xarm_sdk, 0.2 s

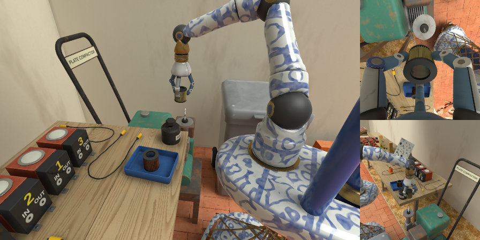R 504 -119 163, 0 2 -100, -98 21 0, 52, tips 0 -33 146, 30 16 146, -30 17 146. Base. Camera 68 571 536, 45 -71 -54, -84 -54 1
arm.set_servo_cartesian([503.9, -119.1, 163.4, -179.9, 0.9, -102.0])
arm.set_gripper_position(311)
arm.move_thumb(0.0, -33.4, 146.2)
arm.move_index(29.5, 16.5, 146.1)
arm.move_middle(-30.2, 17.2, 146.2)
base.move(0.0, 0.0, 0.0)

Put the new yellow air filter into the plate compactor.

arm.set_servo_cartesian([503.6, -152.9, 146.1, -179.8, 0.6, -102.0])
arm.set_gripper_position(221)
arm.move_thumb(0.0, -25.9, 144.0)
arm.move_index(19.2, 9.9, 143.1)
arm.move_middle(-19.9, 11.3, 143.3)
base.move(-0.1, -0.2, 0.0)
